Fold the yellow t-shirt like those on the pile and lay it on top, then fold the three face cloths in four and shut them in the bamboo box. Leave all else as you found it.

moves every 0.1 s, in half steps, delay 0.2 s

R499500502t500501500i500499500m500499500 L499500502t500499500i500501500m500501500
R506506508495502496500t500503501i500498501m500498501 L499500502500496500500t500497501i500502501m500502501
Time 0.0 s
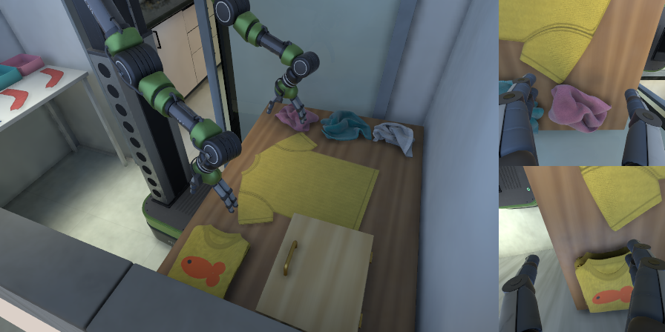C544 R457679401500600500588500452126t500425646i512574647m488574647e415593449 L522679505500600500412500548126t500575645i512426647m488426647e475589547

R516516520489506494500t500506503i500495502m500495502 L501498503500488500500t500493503i500505502m500505502
R528528535482512490500t500501500i500499500m500499500 L503496503500480500500t500499500i500501500m500501500
R535532546477516486500t500507502i500495501m500495501 L505494504500474500500t500494502i500505502m500505502
R539534553474518483500t500500498i500499499m500499499 L507492504500472500500t500500498i500501499m500501499
R539532560475522481500t500501498i500498499m500498499 L507492504500468500500t500498499i500502499m500502499
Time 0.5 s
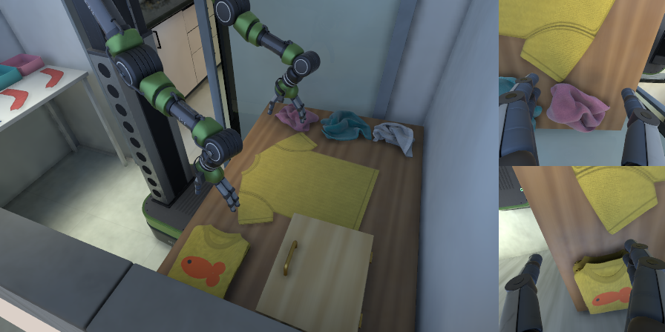C544 R461682405504600493585493448123t500430647i512570648m488570648e413596454 L522678505500600500409500541124t500570647i512429648m488429648e476589548

R539530566475524479500t500500498i500499499m500499499 L508492503500466500500i500501498m500501498
R537528572477526475500t500503499i500497499m500497499 L508490503500464500500t500497499i500503499m500503499
R533524579479530474500t500504500i500497500m500497500 L509490503500462500500t500497499i500504499m500504499
R527520583480532472500t500505500i500496500m500496500 L509490503498460499500t500496500i500505500m500505500
R521514589482536471500t500505500i500496500m500496500 L509488503498456499500t500495500i500505500m500505500
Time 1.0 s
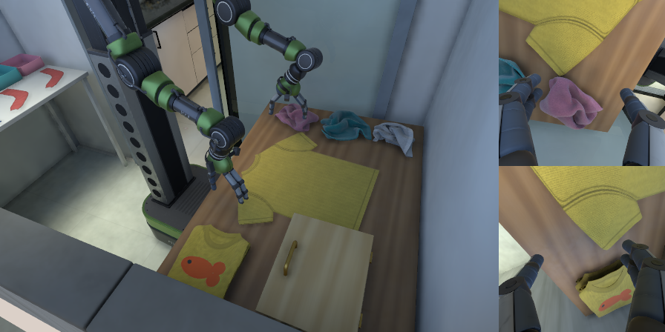C544 R469688416515596475574473439114t500434646i512565647m488565647e406603467 L524676506500600501402500519115t500566646i512435647m488435647e476590550

R515510594487536470500t500505500i500495500m500495500 L509488503498456499500t500495500i500505500m500505500
R507504597491540470500t500504500 L509488503500454500500t500496500i500505500m500505500
R502500602494540468500t500504500i500496500m500496500 L509488505500454500500t500496500i500505500m500505500
R492494605498542470500t500504500i500496500m500496500 L511488504500454500500t500496500i500505500m500505500
R485490607502544469500t500505500i500495500m500495500 L511488504500454500500t500495500i500505500m500505500
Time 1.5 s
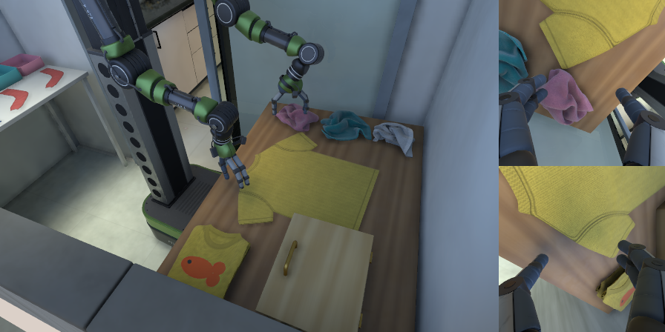C544 R472689434524589461550454426102t500441646i512560647m488560647e393608479 L526674506500600500401500490101t500560646i512442646m488442646e475592554

R476484608508544471500t500505500i500490500m500490500 L511488504500454500500t500496500i500506500m500506500
R470482608511546472500t500505500i500495500m500495500 L511488504500454500500t500495500i500506500m500506500
R464478606515544473500t500505500i500496500m500496500 L511488504500454500500t500495500i500506500m500506500
R458474606519544475500t500505500i500496500m500496500 L510488501498454499500t500495500i500506500m500506500
R454470605523544476500t500505500 L509488503498454499500t500495500i500506500m500506500
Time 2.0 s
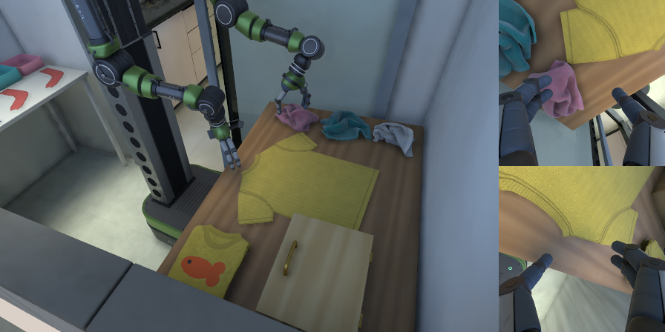C544 R469686454528586456517451415086t500448646i512551647m488551647e376610487 L529671507500600501408500460086t500553646i512450646m488450646e474595557

R448466603527542477500t500505500i500495500m500495500 L509490503498456499500t500495500i500505500m500505500
R445464600530542481500t500505500i500496500m500496500 L509488503500458500500t500495500i500505500m500505500
R445462595531540483500t500505500i500495500m500495500 L509490503500458500500t500495500i500505500m500505500
R444460591532538486500t500505500i500495500m500495500 L508490503500460500500t500495500i500505500m500505500
R443458586534536488500t500505500i500495500m500495500 L508490503500462500500t500494500i500505500m500505500
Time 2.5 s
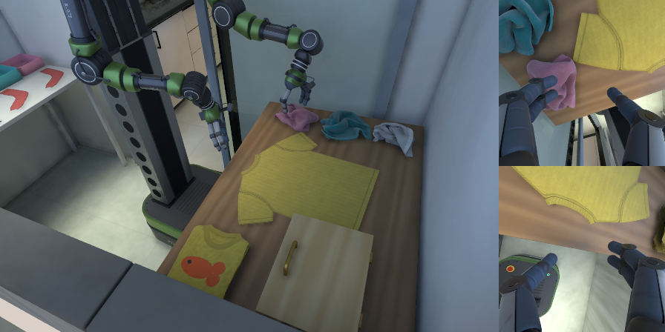C544 R459679474529588463485466407073t500455646i512545647m488545647e357608490 L531669507500600500424500435071t500546646i512458646m488458646e471597560

R445456583535532491500t500505500i500495500m500495500 L508490503500464500500t500495500i500505500m500505500
R445456576534530493500t500505500i500495500m500495500 L508492503500466500500t500495500i500505500m500505500
R448456571534528494500t500505500i500495500m500495500 L508492503501470498500t500495500i500505500m500505500
R450458566533524496500t500505500i500495500m500495500 L506494502498472499500t500495500
R462466550527518496500t500501500i500499500m500499500 L504494501498478499500
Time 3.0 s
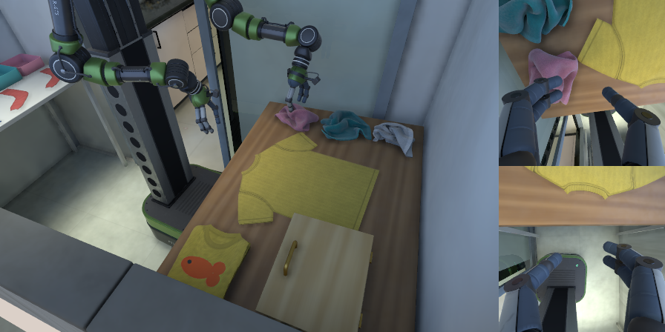C544 R449671490527593477463488408058t500463646i512538647m488538647e342603487 L532667507499600500441500419056t500538646i512465646m488465646e468599563

R475478532t500506499i500495499m500495499 L502498501t500491498i500507499m500507499
R489490515509506499500t500501500i500499500m500499500 Lt500497499i500502500m500502500
Rt500506499i500496499m500496499 Lt500501500i500499500m500499500
Rt500499500i500499500m500499500 Lt500503501
hold
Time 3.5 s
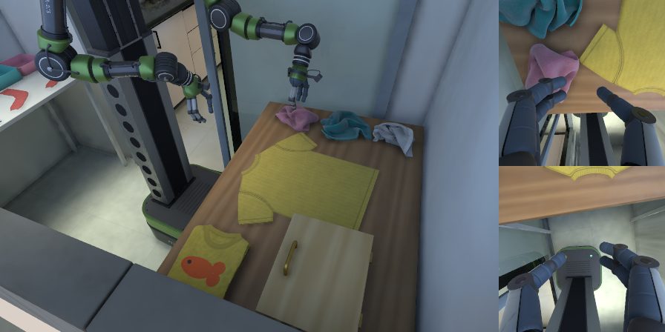C544 R444666496527595485455499411050t500467645i512534647m488534647e336601486 L533666508500600500449499414045t500531645i512469646m488469646e467600564

R497502501
hold
hold
L497502501
hold
hold
L499502502
hold
L499502502
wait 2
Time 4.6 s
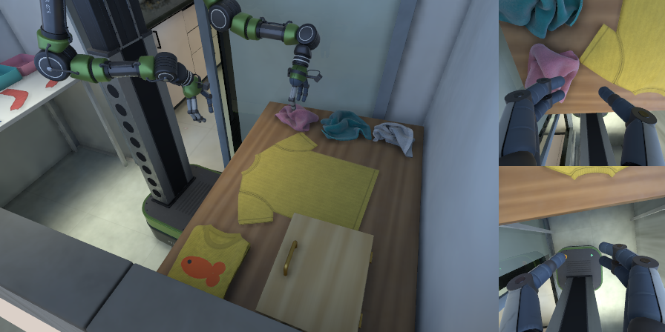C544 R444666496527595486455499411049t500466645i512533646m488533646e336600486 L533666508500600500449499414050t500534645i512467646m488467646e467600564

B505500500
B513499500
B523498500
L503506497502500501500 B531498500
B539498500
L503504499 B545497500
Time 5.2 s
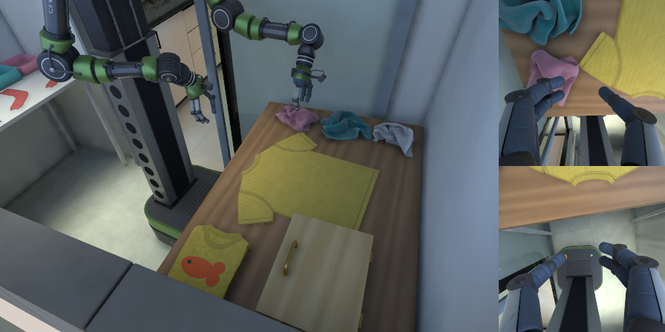C544 R451666492527595485455499411049t500466645i512533646m488533646e343600481 L539666504500600499449500414050t500534645i512467646m488467646e474600559

B551496500
B555496500
B558496500
B560496499
B561496499
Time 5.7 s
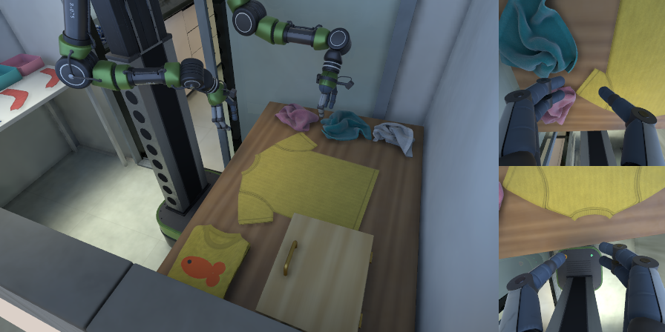C544 R473666477527595486455499411049t500466645i512533646m488533646e365600467 L562666489500600500449500414050t500534645i512467646m488467646e496600545

B560496500
B557497500
B554497500
B549497500
L497500501 B543497500
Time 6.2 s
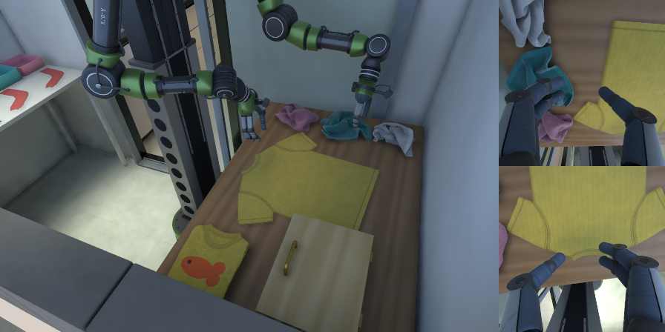C544 R500666461527595486455499411049t500466645i512533646m488533646e391601451 L588667472500600500449500414050t500534645i512467646m488467646e522600529

B536497500
B528498500
B519499500
B510500500
hold
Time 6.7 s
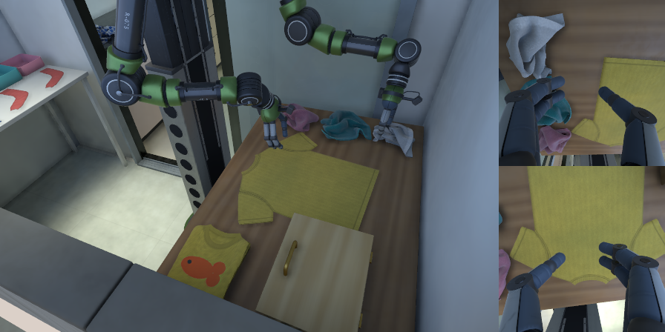C544 R515667451527595486455499411049t500466645i512533646m488533646e406600441 L603667463499600500449500414050t500534645i512467646m488467646e537600519

R497500503
hold
hold
hold
R500502500
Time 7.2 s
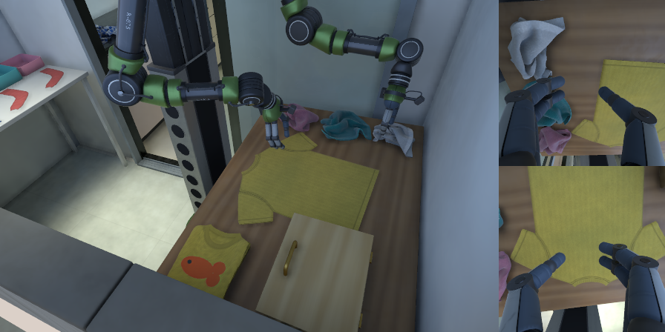C544 R515666452527595485455499411049t500466645i512533646m488533646e407601441 L603666463500600500449500414050t500534645i512467646m488467646e538600519

hold
Re498506499 Le497510501
R497500501e498514499 L497498501e497518501
Re496524499 Le497526501
Re496530501 Le497534501
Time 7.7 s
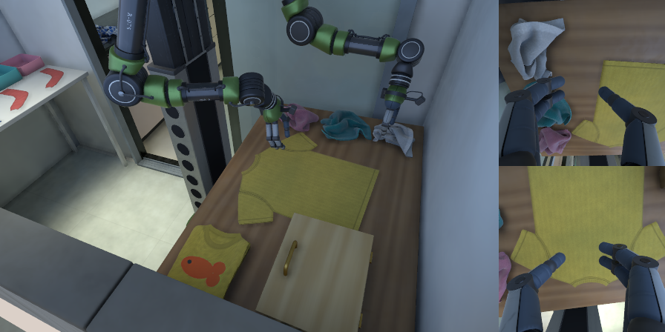C544 R515666451527595486455499411049t500466645i512533646m488533646e407601441 L604666463500600500449500414050t500534645i512467646m488467646e538601519

Re496536501 Le497540501
Re496542501 Le497544501
Re498548499 Le497550501
Re498552499 Le500554500
Re500556500 Le500556500
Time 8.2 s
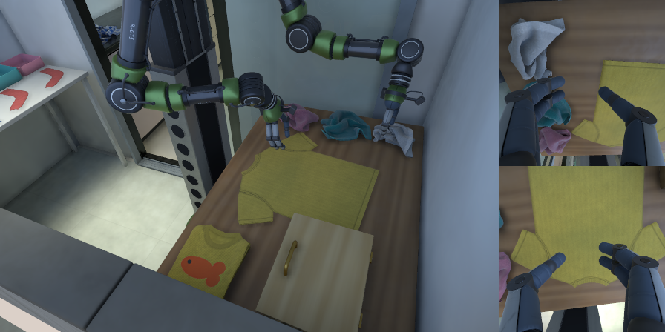C544 R515666451527595486455499411049t500466645i512533646m488533646e406608441 L604666463500600500449500414050t500534645i512467646m488467646e537608519

Re500558500 Le503556499
Re502560501 Le503556497
Re504562499 Le505556497
Re506562500 Le506556496
Re508564501 Le508554496
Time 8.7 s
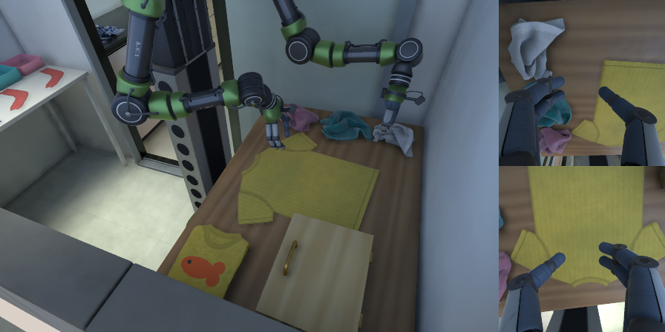C544 R515666451527595486455499411049t500466645i512533646m488533646e406619441 L604666463500600500449500414050t500534645i512467646m488467646e537619519

Re511564499 Le508554494
Re511560499 Le508550494
Re513554500 L497502501e508544494
Re511546499 Le508536496
Re510538501 L497504501e508530496
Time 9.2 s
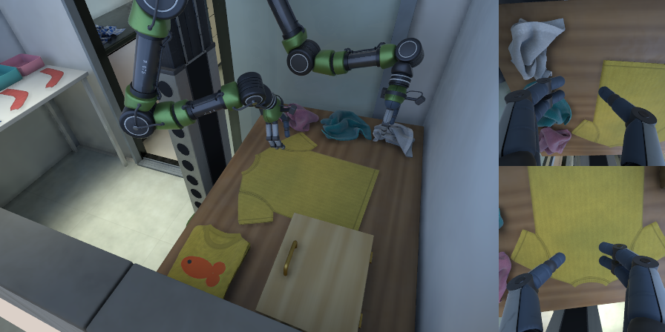C544 R515666451527595486455499411049t500466645i512533646m488533646e407631441 L604666463500600500449500414050t500534645i512467646m488467646e539629518

Le506522496
R497504501
hold
hold
hold
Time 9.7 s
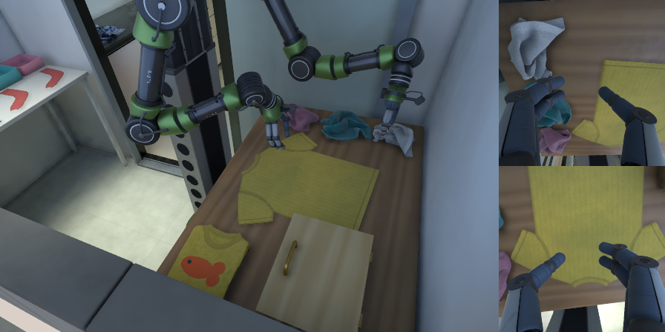C544 R515666451527595486455499411049t500466645i512533646m488533646e409636441 L604666463500600500449500414050t500534645i512467646m488467646e540633518

R509510522501498503500t500501500 L501506504500498500500t500499500
R519516542502496507500t500500501 L503510509500494500500
R526522560503496509500t500504500i500497500m500497500 L504514514500490500500t500496499i500502500m500502500
R529526565505494510500t500501500i500498500m500498500 L505518516500488500500t500499500
R528528567505494510500i500499500m500499500 L504520518500486500500t500497500
R529528565505494510500i500499500 L504522520500486500500t500500501i500502500m500502500
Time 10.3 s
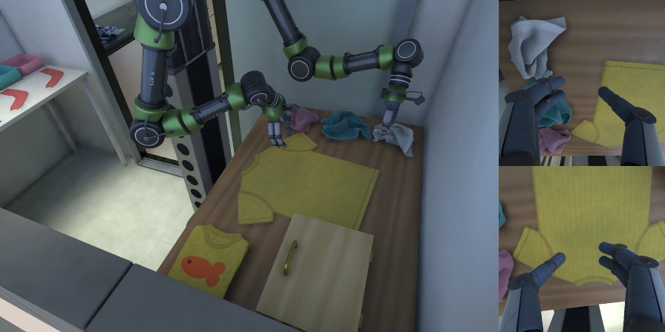C544 R518668457524596487456499410047t500468646i512532646m488532646e415639437 L604668464500600500452500412047t500532645i512468646m488468646e539634519

R527528564504494512500 L506522521500484500500t500497500
R528530562506494513500t500501500i500500501 L507522523500484500500t500499500i500502500m500502500
R528530562506494513500i500499500m500499500 L507522523501484498500t500497499
R526530560505494510500m500499500 L507524523501484498500t500499500i500502500m500502500
R525530557505494510500t500504499i500496499m500497500 L505524523501484498500t500497500
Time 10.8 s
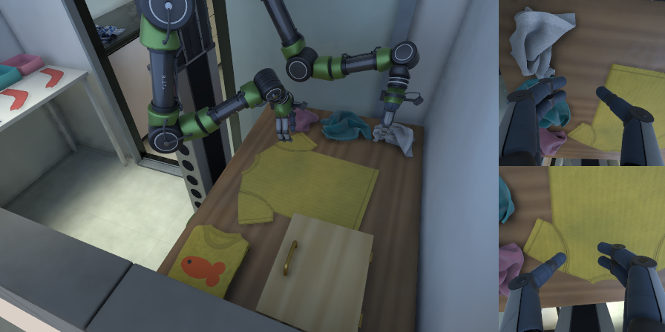C544 R523674469517598491460498408046t500468645i512531647m488531646e427642436 L605671468499600500461500408043t500530645i512470646m488470646e537635521

R524532554505496510500t500501500i500499500m500500501 L506522521500484500500t500500501i500502500m500502500
R524534554505496510500m500499500 L506522521498484499500t500497500i500502500m500502500
R524534553505494510500t500500501i500500501 L506520519498486499500t500501500
R523534552505494510500t500499500 L504520518500488500500
R523536552505494510500t500501500i500499500m500499500 L503516516500490500500t500501500
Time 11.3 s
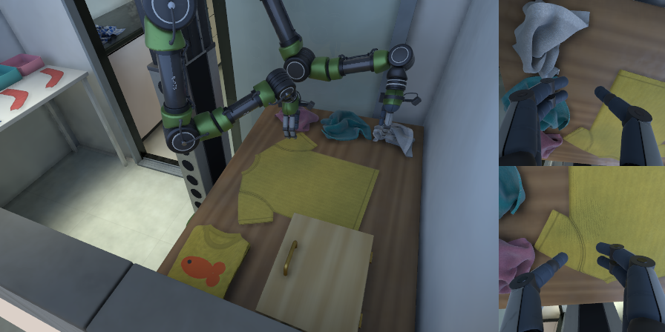C544 R528679480510599494463498407043t500470645i512529647m488530647e438644439 L607675472500600500471500404038t500527646i512472646m488472646e535637524

R522538554506496508500t500501500 L501510511500492500500
R524538554504496508500i500499499
R523540552504496506500m500499500 L499502502
R520540547504494506500
R517538537504494506500
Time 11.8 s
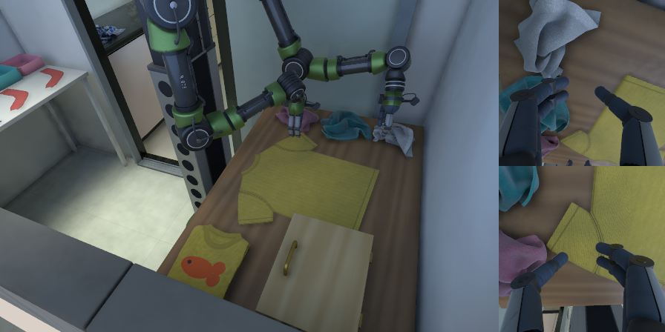C544 R533686490504600497467499406041t500471646i512528646m488529647e447644442 L608678474500600500476500403038t500528645i512473646m488473646e534637525

R512536527504494506500
R507532517
R501530509503498503500
R498528506
R499526502
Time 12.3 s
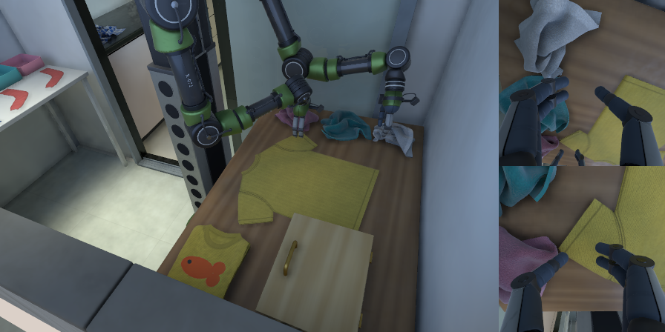C544 R536693497500600499470500405040t500471646i512528646m488528647e452644444 L608678474500600500477500403038t500528645i512473646m488473646e534637525

R499524502
R499522502
hold
hold
hold
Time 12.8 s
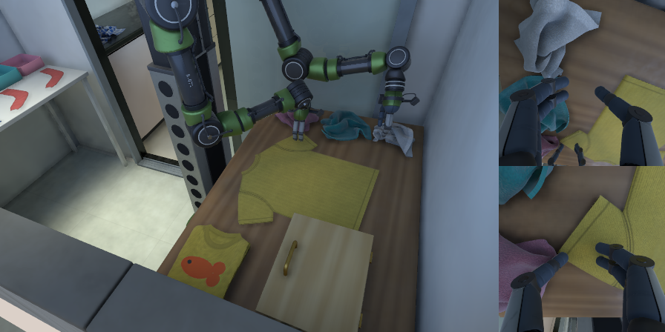C544 R536698497500600500470500405040t500471646i512528646m488528647e452644444 L608678474500600500477500403038t500528645i512473646m488473646e534637525

hold
hold
R498502499
hold
R496504499
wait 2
R497502501
hold
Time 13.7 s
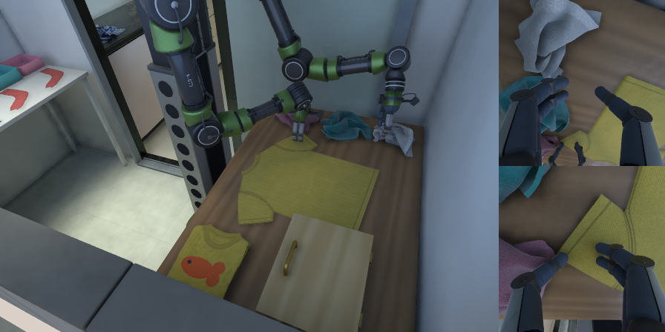C544 R535698497500600500470500405040t500471646i512528646m488528647e452644444 L608678474500600500477500403038t500528645i512473646m488473646e534637525

hold
R498504499
R498508499
R498510499
R500512500
R500512500
R500512500
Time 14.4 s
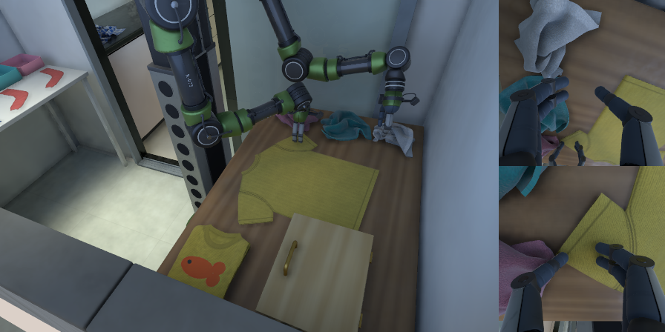C544 R535699497500600500470500405040t500471646i512528646m488528647e452644444 L608678474500600500477500403038t500528645i512473646m488473646e534637525

hold
Ri500500501
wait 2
R498508499t500503499i500499500m500499500
R497508497t500509498i500494499m500494499
R497508495t500517495i500488497m500488497
R497508495t500523491i500481495m500481495
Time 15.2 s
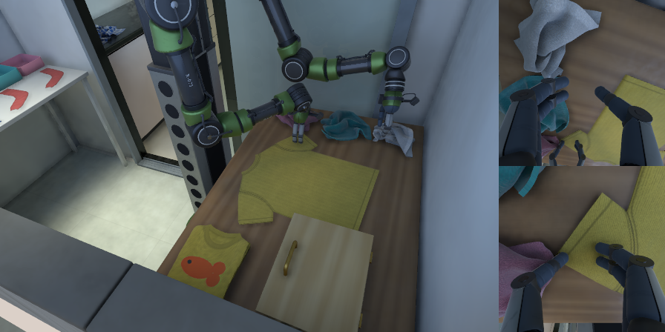C544 R535700497500600500470500405038t500472645i512528646m488528646e452644444 L608678474500600500477500403038t500528645i512473646m488473646e534637525

R497506495t500520492i500482495m500482495
R497504495i500487497m500487497
R496502494t500504500i500493499m500493499
Rt500500503i500497501m500497501
R496502494t500499503i500499501m500499501
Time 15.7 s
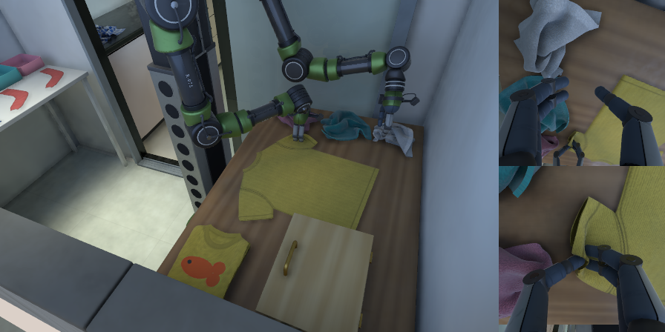C544 R535701496500600500470500405000t500496637i512509642m488509642e451644444 L608678474500600500477500403038t500528645i512473646m488473646e534637525

Rt500500502i500498500
R496502494i500498500
R496502494t500502500i500498500m500498500
R496502494t500504500i500497500m500497500
R496504494t500506498i500495499m500495499
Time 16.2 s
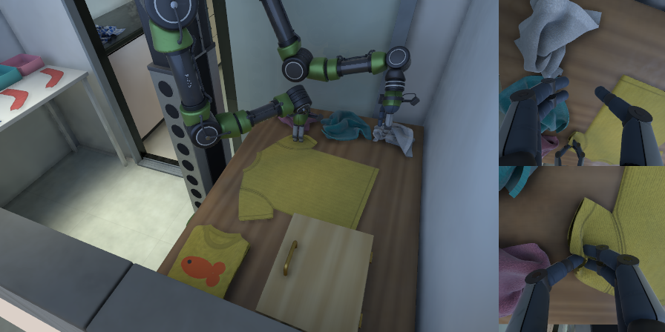C544 R535701495500600500470500405000t500494641i512508644m488509643e451644443 L608678474500600500477500403038t500528645i512473646m488473646e534637525

R497504495t500510495i500491497m500491497
R497504495t500513493i500488495m500488495
R497504495t500515492i500487495m500487495
R497504495i500487494m500487494
Rt500516491
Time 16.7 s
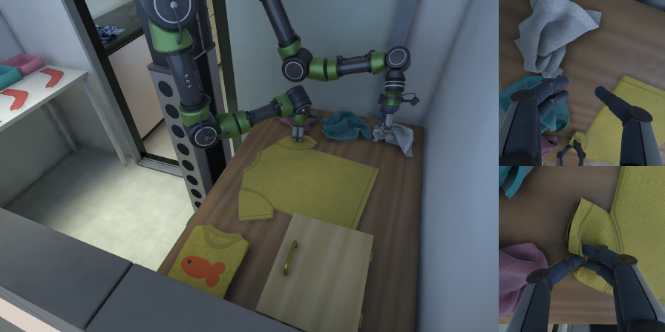C544 R535701494500600500470500405000t500495642i512507644m488507644e450644443 L608678474500600500477500403038t500528645i512473646m488473646e534637525

R497504497i500486494m500487494
hold
hold
hold
R496494499503500497500 L498502499500502500500
R497484497508500494500 Lt500496499i500502500m500502500
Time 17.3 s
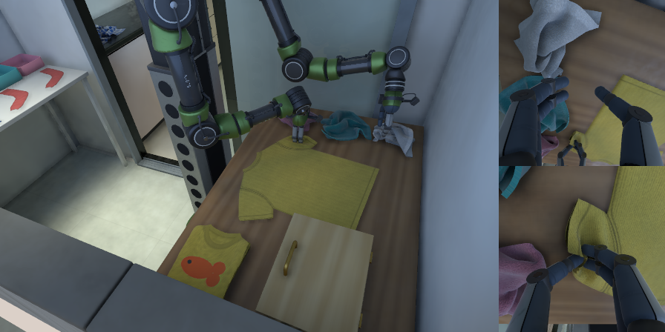C544 R534701493500600500470500405000t500495642i512507644m488507644e450644443 L608678474500600500477500403038t500528645i512473646m488473646e534637525

R495476496513500492500 L497502495500504500500t500499500i500501500m500501500
R494472494515500492500 L496502494t500497499i500502500m500502500
R492472491515500492500 L494504492500504500500t500500501
R492472491516500491500 L495506490501504498500t500497500
R491474489516500491500 L492508487501506498500t500500501
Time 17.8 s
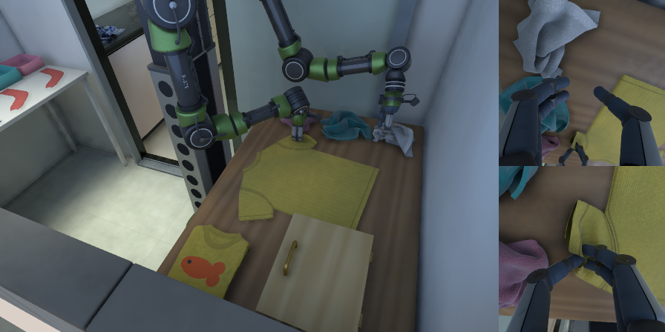C544 R534697493503600507470507405000t500495642i512507644m488507644e445644441 L608678474500600500475500403034t500526645i512474646m488474646e534637524

R489476488518500489500 L489508482500510500500t500497499i500502500m500502500
R490476486521500488500 L486510472500510500500t500501500i500501500m500501500
R489476484521500488500 L482512465500512500500t500499500i500499500m500499500
R489478482521500488500 L477516456500512500500t500497500i500501500m500501500
R487478481521500488500 L474520451500512500500t500499500
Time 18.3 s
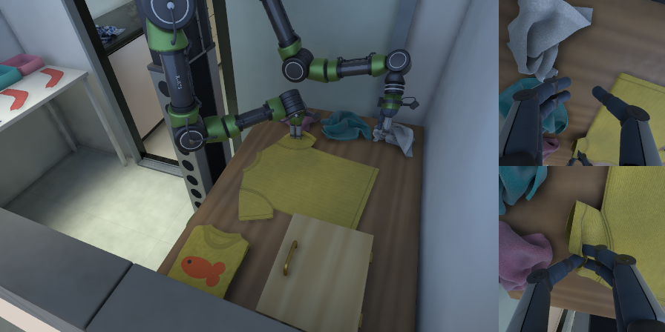C544 R533692491509598517471519406000t500495642i512507644m488507644e440644440 L606679471500600500471500404031t500524645i512476646m488476646e534637524

R484480478523500489500 L472522444500512500500t500498499i500502500m500502500
R484480478523500489500 L471524442500510500500t500501500
R483482475523500489500 L469524441498510499500
R485482476521500488500 L469526443498510499500i500499501m500499501
R487488481 L472526446498512499500t500497500i500501500m500501500
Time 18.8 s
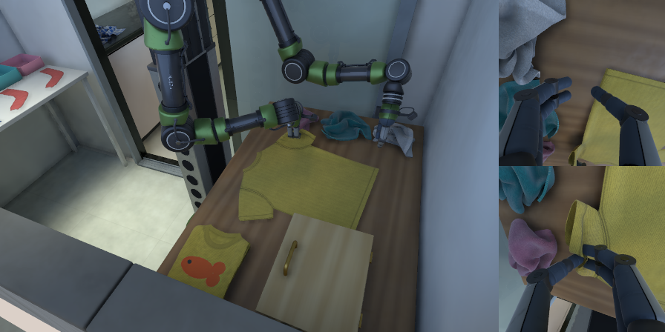C544 R530687487517593532473536411000t500495642i512507644m488507644e430643440 L601683460500600501463500407028t500523645i512477646m488477646e534636519

R493492489508500494500 L472526451500512500500t500499500i500501500m500501500
L478526459500512500500t500498499i500502499m500502499
L480526466500510500500t500501500i500501500m500501500
L486526474500508500500
L486526478
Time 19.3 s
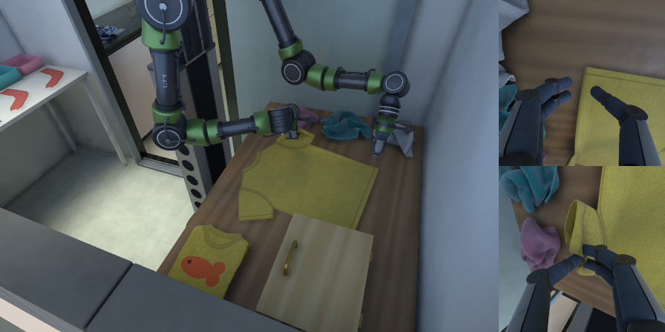C544 R529685484521589540475544414000t500495642i512507644m488507644e426642441 L596688450500600500456500410026t500521645i512478646m488478646e534635515

L491526484
L492526487498502499500
L493528489t500497500i500502500m500502500
L493528489498502499500t500501500i500499500m500499500
L494530492500502500500t500498500i500502500m500502500
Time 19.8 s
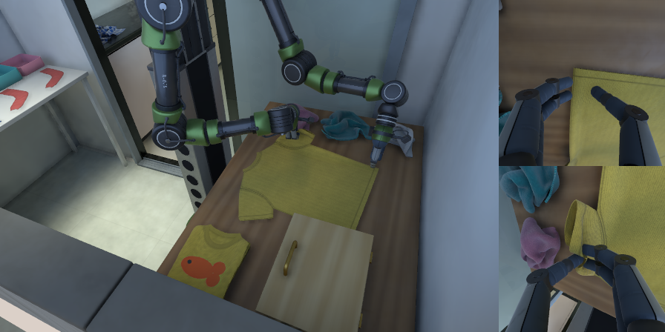C544 R529685484521589540475544414000t500495642i512507644m488507644e426642441 L594693447500600500453500412027t500522645i512478646m488478646e534635514

L496530494t500501500i500500501m500500501
L497522497
hold
hold
Li500500499m500500499
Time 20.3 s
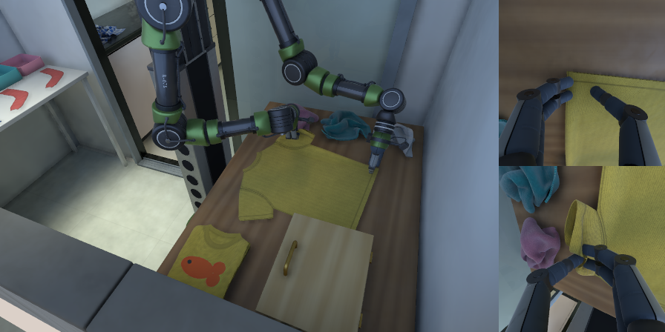C544 R529685484521589540475544414000t500495642i512507644m488507644e426642441 L594698445500600500452500412026t500522645i512479647m488479647e534634513

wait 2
L499504502
L499508502
L499510504
L499512504
L499512504
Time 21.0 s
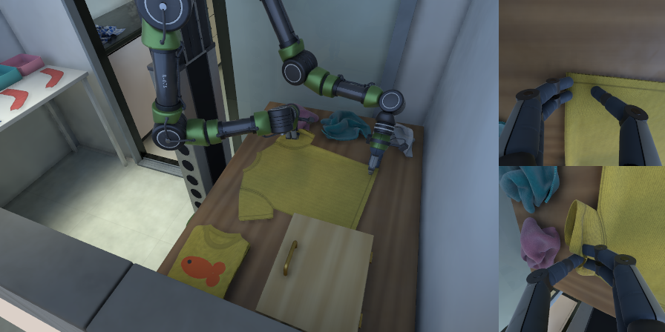C544 R529685484521589540475544414000t500495642i512507644m488507644e426642441 L594699445500600500452500412026t500522645i512479646m488479646e534634513

L499512504
hold
hold
Lt500500501
hold
Li500499501m500499501
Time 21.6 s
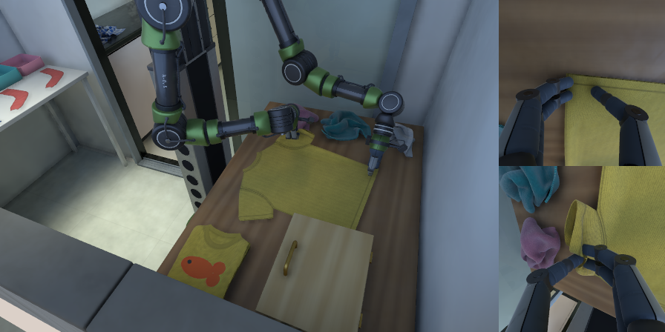C544 R529685484521589540475544414000t500495642i512507644m488507644e426642441 L594700445500600500452500412026t500522646i512479647m488479647e534634513

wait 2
L496506499i500501500m500501500
Lt500494498i500504499m500504499
L495506496t500487495i500510497m500510497
L496506494t500480492i500515495m500515495
L494504494t500479490i500517493m500517493
L494502494t500485493i500514495m500514495
L496500494t500490496i500510497m500510497
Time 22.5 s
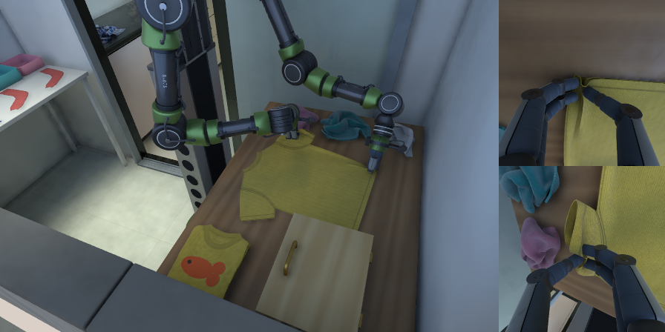C544 R529685484521589540475544414000t500495642i512507644m488507644e426642441 L593701445500600500452500412000t500504639i512491643m488492642e534634513

L496502494i500510497
L496502492t500489496i500511496m500510496
L496502494t500488494i500512495m500511495
L496502494m500512495
L496502494t500488494i500513494
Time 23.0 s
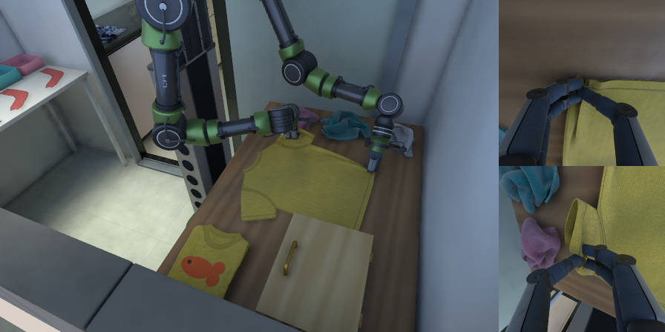C544 R529685484521589540475544414000t500495642i512507644m488507644e426642441 L592700443500600500453500412000t500503640i512493644m488493643e534634512

hold
L497502497
Lt500487493i500513494m500513494
hold
hold
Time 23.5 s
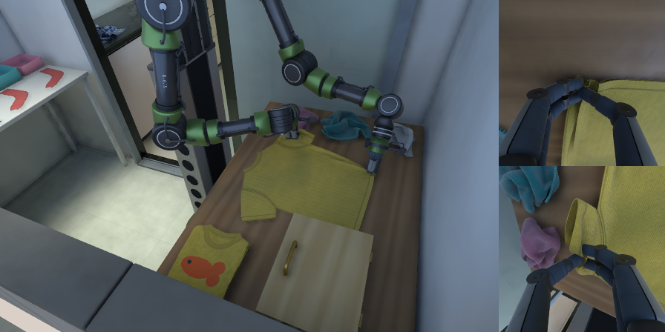C544 R529685484521589540475544414000t500495642i512507644m488507644e426642441 L592700443500600500452500412000t500503640i512493644m488493644e534634512

hold
R495496496503500499500 L498498499505500497500
R493492489505500497500 L499494497508500494500
R489488484506500496500 L497490497513500492500
R487488481508500496500 L497488495516500491500
R486488478508500496500 L496486494516500491500
R484490478508500496500 L496486492516500491500
R485492476506500496500 L496488492515500492500i500513494
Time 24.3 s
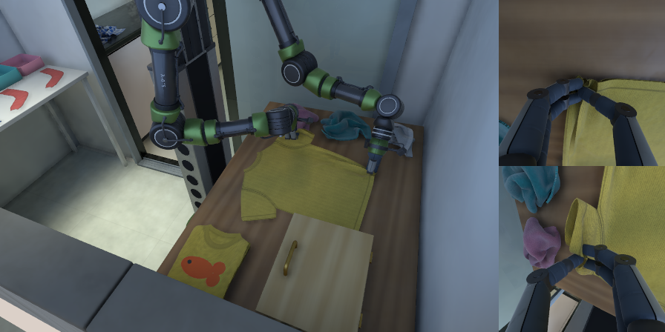C544 R527683482523587543476548415000t500495642i512507644m488507644e424641442 L592699442504600507453508412000t500503640i512493644m488494644e533634510

R485494476506500496500 L496488492515500492500
R484496473508500496500 L496488492516500491500
R482498471508500496500 L494488492516500491500
R482500466508500496500 L493488489516500491500
R480500466508500494500 L493490489518500491500
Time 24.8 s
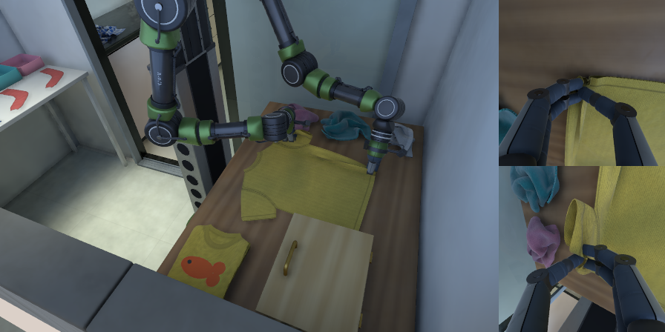C544 R525681477525585547477552418000t500495642i512507644m488507644e421640445 L591696441509598517453519414000t500503640i512493644m488494644e533632507

R479500463508500494500 L494490487518500491500
R479500463508500494500 L492492487518500489500
R479502463508500496500 L492492487518500489500
R479502463508500496500 L490496486518500489500
R479504463509500497500 L492496485516500491500
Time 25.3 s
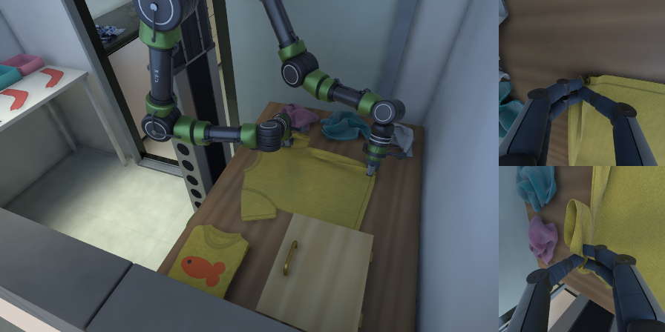C544 R521681470528581551479558421000t500495642i512507644m488507644e419639451 L590694439515595528455532417000t500503640i512493644m488494644e533630502

R479508463508500494500 L491498484516500491500
R479512463508500494500 L491500484516500491500
R478516465508500496500 L489502484518500491500
R476520464508500496500 L491502482518500491500
R478522465508500496500 L489502482518500491500
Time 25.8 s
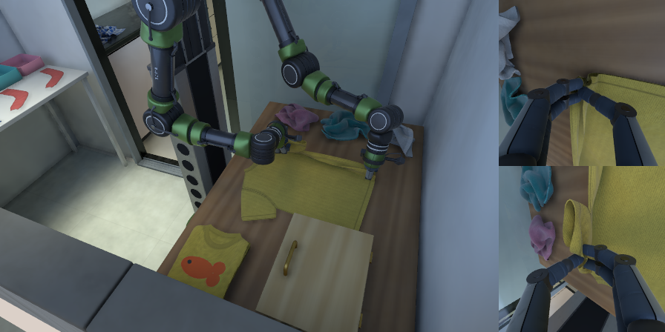C544 R517682463531577556481563424000t500495642i512507644m488507644e420639456 L589693436521590539457544421000t500503640i512493644m488494644e533628496

R478526465508500496500 L491502482516500491500
R480528466508500496500 L489502482516500491500
R481528468508500496500 L491502484516500491500
R483528469508500496500 L490502486516502491500
R484530471506500496500 L490504486513502492500
